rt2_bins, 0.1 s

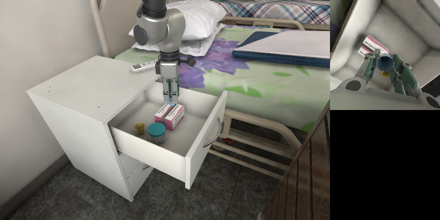R 802 -284 174, 0 0 -100, -35 94 0, 36. Camera 514 214 568, 42 -65 -63, -86 -50 -6

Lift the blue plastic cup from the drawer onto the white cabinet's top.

0 142 128 141 128 128 128 179
